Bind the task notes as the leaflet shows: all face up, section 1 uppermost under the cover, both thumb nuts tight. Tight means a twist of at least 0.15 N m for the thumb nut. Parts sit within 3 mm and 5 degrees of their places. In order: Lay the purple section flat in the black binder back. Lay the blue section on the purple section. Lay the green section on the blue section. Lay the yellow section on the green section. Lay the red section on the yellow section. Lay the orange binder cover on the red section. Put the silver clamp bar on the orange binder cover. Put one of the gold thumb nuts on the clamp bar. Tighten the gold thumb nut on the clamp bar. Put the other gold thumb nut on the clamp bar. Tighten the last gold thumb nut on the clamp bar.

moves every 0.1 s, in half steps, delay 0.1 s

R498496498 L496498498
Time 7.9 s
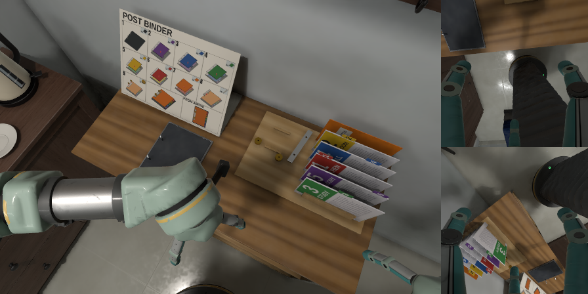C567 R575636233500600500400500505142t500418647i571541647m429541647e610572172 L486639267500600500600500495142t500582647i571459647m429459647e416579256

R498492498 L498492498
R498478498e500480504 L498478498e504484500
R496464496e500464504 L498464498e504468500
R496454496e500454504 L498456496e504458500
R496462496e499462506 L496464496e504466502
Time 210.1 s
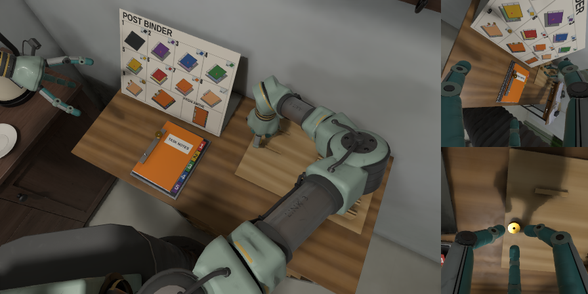C567 R527701345500600500564500423036t500474647i522513646m478513647e555611287 L395657364570571512557435550142t500582647i571459647m429459647e328617290

hold
hold
R496494498
hold
hold
R496496498
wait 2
R498514496
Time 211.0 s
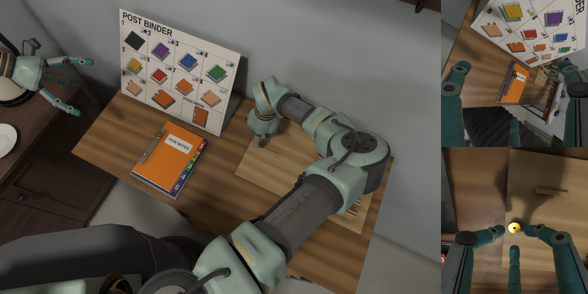C567 R527701345500600500564500423036t500474647i522513646m478513647e555611287 L395657364570571512557435550142t500582647i571459647m429459647e328617290

R498530496
R498540496
R498540498500502500500
R498532498
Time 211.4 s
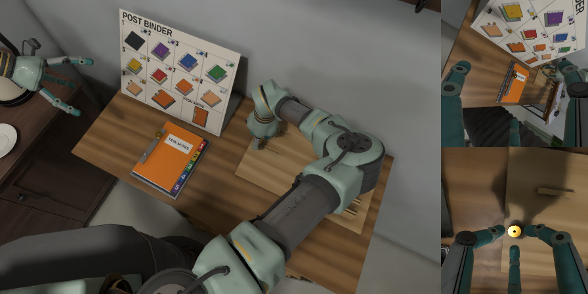C567 R527706345500600500564500423036t500474647i522513646m478513647e555612288 L395657364570571512557435550142t500582647i571459647m429459647e328617290

R498524498
R498512498500500500500
hold
hold
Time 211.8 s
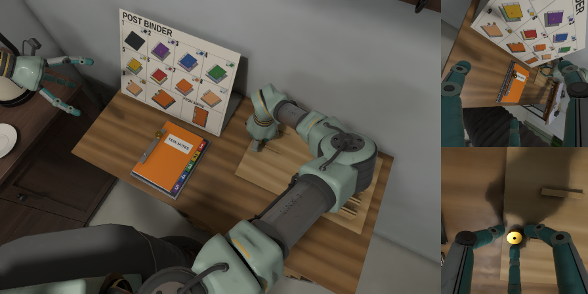C567 R527710345500600500563500422036t500474647i522513646m478513647e553615289 L395657364570571512557435550142t500582647i571459647m429459647e328617290

hold
Rt500505500i497498500m504498500
Rm505497500
Rt500505500i496498500
Rt500505500i496498500m505497500
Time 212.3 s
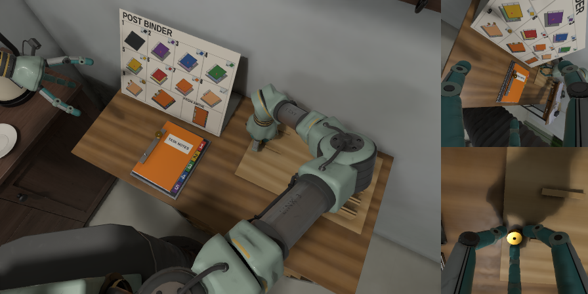C567 R527710345500600500563500423028t500478647i520512646m481511647e553615289 L395657364570571512557435550142t500582647i571459647m429459647e328617290

Ri496498500
Rt500501500i499499500m501499500
Rt500505498i495497498m506496497
Rt500508496i491494495m511494494
Rt500509496i491494495
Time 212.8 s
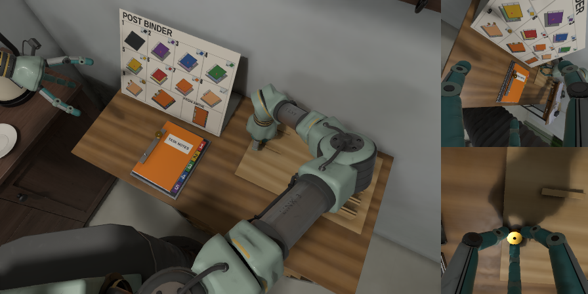C567 R527710345500600500563500423022t500482647i517510646m484509647e553615289 L395657364570571512557435550142t500582647i571459647m429459647e328617290

Rt500507497i492495496m509494496
Rm508494496
Rt500506497i494496497m506495496
Rt500505498i494497498m506495497
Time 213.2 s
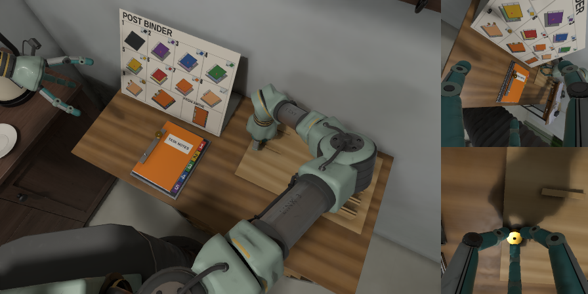C567 R527710345500600500563500423019t500483646i516509646m486509646e553615289 L395657364570571512557435550142t500582647i571459647m429459647e328617290

hold
Rt500506497i494496497
hold
R498488498
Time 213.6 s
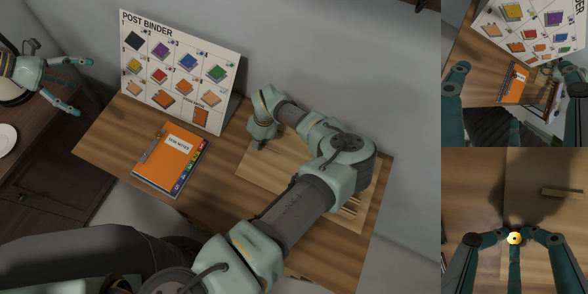C567 R527710345500600500563500423020t500482646i516510646m485509646e553615289 L395657364570571512557435550142t500582647i571459647m429459647e328617290

R496476496
R490454495500494500500i494496497m507495496
R481438490500482500500
R451440483500456500500i493496497m508494496
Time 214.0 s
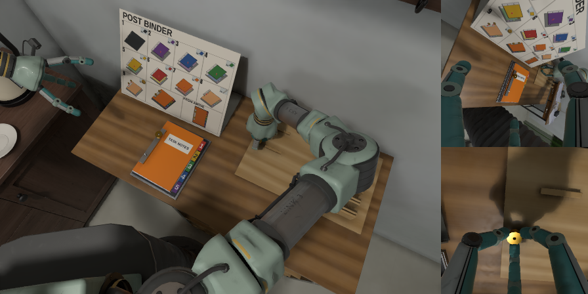C567 R527707344500600500564500423020t500482646i516509646m485509646e554614288 L395657364570571512557435550142t500582647i571459647m429459647e328617290

R423456470500428500500t500507497
R397472465500408500500i493495496
R385482464500398500500
R381486466500396500500
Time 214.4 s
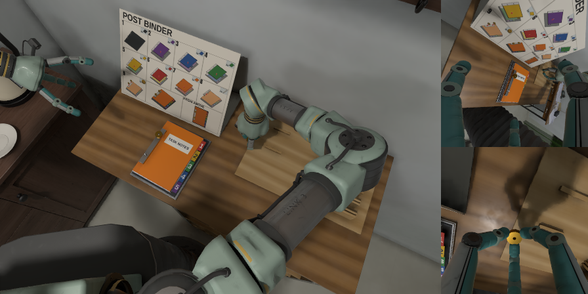C567 R517700341500600500584500446019t500482646i516509646m485509646e554610289 L395657364570571512557435550142t500582647i571459647m429459647e328617290

R378486469500394500500t500508497i492495496m509494495e452490553
R378486469500394500500t500510496i490494495m511493494e444484561
R378486473500394500500t500511495i489493494m512492493e433488565
R378488475500396500500e429488565
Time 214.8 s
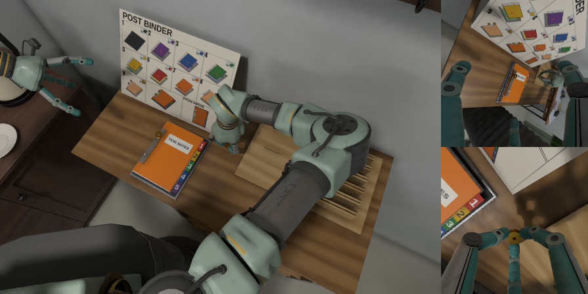C567 R499698336500600500600500500019t500482646i515509645m485508646e548608296 L395657364570571512557435550142t500582647i571459647m429459647e328617290

R379488480500396500500i490493495m511492494
R381488482500396500500t500510496
R383490484500394500500
R385490486498394500500
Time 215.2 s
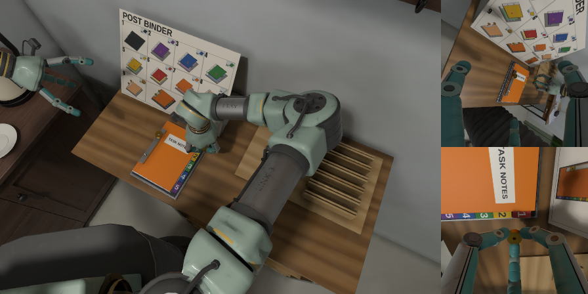C567 R480697333500600500584500554019t500483646i515509645m486508646e537606305 L394657364570571512557435550142t500582647i571459647m429459647e328617290

R389490489500394500500
R394492491500396500500t500509495i491494495m510492494
R398490494500396502500t500509496m509492495
R402492494500394500500i491494496m509493495
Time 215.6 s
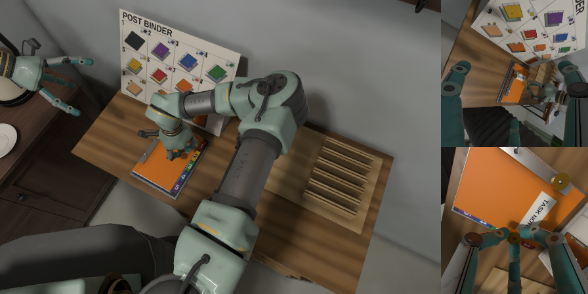C567 R462696331500600500541500591019t500483646i515509645m486508646e522604314 L394657364570571512557435550142t500582647i571459647m429459647e328617290

R406492496500394500500t500510495i491494495m510492494
R412492497500394500500i490494495
R418494498500394500500
R422494498500394502500i490493495m511492494
